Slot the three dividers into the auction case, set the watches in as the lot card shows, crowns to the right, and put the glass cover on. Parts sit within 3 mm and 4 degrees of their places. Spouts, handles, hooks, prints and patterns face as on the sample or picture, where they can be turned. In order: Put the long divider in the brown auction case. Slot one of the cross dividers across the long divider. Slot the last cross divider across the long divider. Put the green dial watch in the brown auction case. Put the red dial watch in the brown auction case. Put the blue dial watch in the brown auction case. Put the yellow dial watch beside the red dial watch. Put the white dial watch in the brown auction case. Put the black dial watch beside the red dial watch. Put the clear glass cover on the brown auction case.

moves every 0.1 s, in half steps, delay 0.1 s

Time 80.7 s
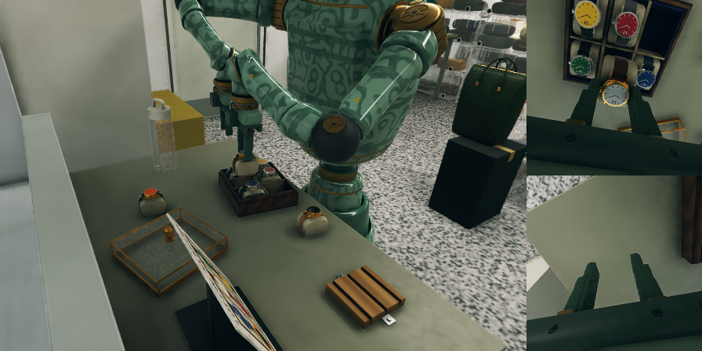C529 R470612510500600500538500407040e438526566 L488608459500600500539500408036e533570406

hold
hold
L499508498
L499520498
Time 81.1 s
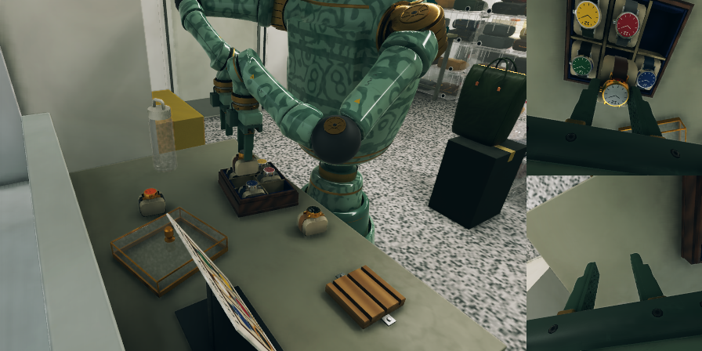C529 R470612510500600500538500407040e438526566 L488608459500600500538500408036e533571406

L498530501
L500536500
L500536500
L500532500
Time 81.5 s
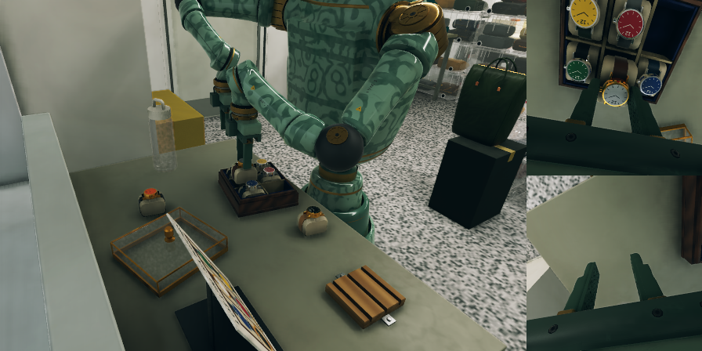C529 R470612510500600500538500407040e438526566 L488616459500600500538500408036e536575408

L500528500
L500530500
L497532500
L498522501e511522514
